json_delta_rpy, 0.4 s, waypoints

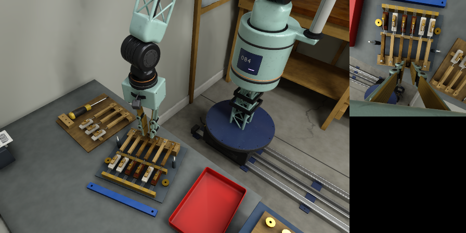R 814 -50 83, 0 0 -100, 32 -95 0, 22. Base. Camera 1207 422 785, -53 -46 -72, -66 75 1

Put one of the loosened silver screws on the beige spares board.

{"arm": {"position": {"x": 0.0, "y": 0.0, "z": -10.0}, "rotation": {"roll": 0.1, "pitch": -0.5, "yaw": -0.1}}, "base": {"forward": 0.0, "left": 0.6, "turn_left": 0.0}}
